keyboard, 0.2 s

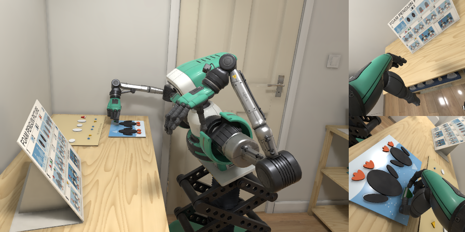R -290 543 1572, 1 100 -1, 14 -1 -99, 16, tips 17 25 106, 18 68 107, 7 44 66, -10 42 59, -21 41 53. L 56 289 826, -1 100 0, 95 1 31, 96, tips 15 12 123, 21 -106 124, 4 -106 125, -13 -107 122, -28 -104 102. Base. Camera 561, 2 29 96, 100 -7 0

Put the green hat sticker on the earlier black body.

R> f8 x14
